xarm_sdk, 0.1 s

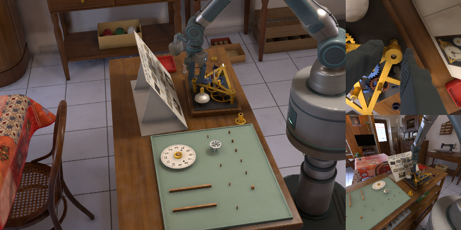R 580 -129 103, 8 -6 -100, 78 -62 9, 31. Base. Camera 555 1607 1242, 5 -79 -61, -100 -3 -5
arm.set_servo_cartesian([579.8, -129.0, 103.4, 174.6, -0.2, 51.3])
arm.set_gripper_position(296)
base.move(0.0, 0.0, 0.0)

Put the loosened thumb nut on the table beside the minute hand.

arm.set_servo_cartesian([574.9, -130.2, 100.3, 174.1, 0.0, 33.0])
base.move(0.0, 0.1, 0.0)
